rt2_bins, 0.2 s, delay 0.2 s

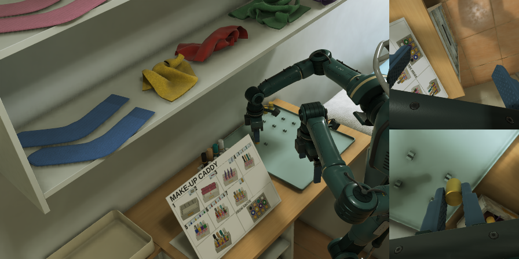R 393 -490 110, 0 0 -100, 18 98 0, 21. L 351 -32 330, 0 0 -100, 0 100 0, 110. Base. Camera 799 1001 1362, -8 -79 -61, -98 19 -12

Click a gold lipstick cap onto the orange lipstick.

0 162 142 133 128 128 128 255 128 128 128 128 128 128 0 128 128 128
